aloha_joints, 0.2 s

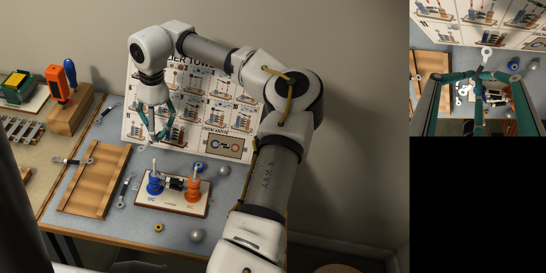R joints 114 15 -110 77 -70 83 -8, 579 22 117, -2 -5 -100, -42 -90 5, 5, tips 0 -12 200, 6 6 198, -5 6 198. Torso joints 271. Base. Camera -75 -163 870, 67 5 -74, 17 -98 9
[1.991, 0.266, -1.923, 1.339, -1.229, 1.446, -0.144, 0.03, 0.000, -0.012, 0.200, 0.006, 0.006, 0.198, -0.005, 0.006, 0.198, 0.271, 0.000, 0.000, 0.000]

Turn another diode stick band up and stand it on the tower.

[2.002, 0.291, -1.865, 1.372, -1.248, 1.530, -0.634, 0.00, 0.000, 0.006, 0.193, 0.000, -0.007, 0.194, 0.000, -0.007, 0.194, 0.271, 0.000, 0.000, 0.000]
